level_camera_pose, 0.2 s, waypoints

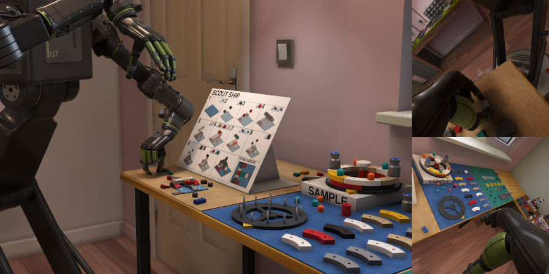R -132 69 1257, 0 100 0, 91 0 -42, 96, tips 15 -12 123, 21 106 124, 4 106 125, -13 107 122, -28 104 102. L -173 399 1662, 1 100 0, 83 -1 55, 11, tips 15 -28 124, 15 -66 125, 7 -44 74, -10 -40 66, -22 -39 60. Base. Camera 416, 0 17 98, 100 1 0
R467517564500600500591500458096t500500500i500500500m500500500r500500500l500500500 L457600666501600500583499555011t500500500i500500500m500500500r500500500l500500500 B500500500

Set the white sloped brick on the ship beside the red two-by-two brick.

L457601666501600500583499556012m500501500l500500499
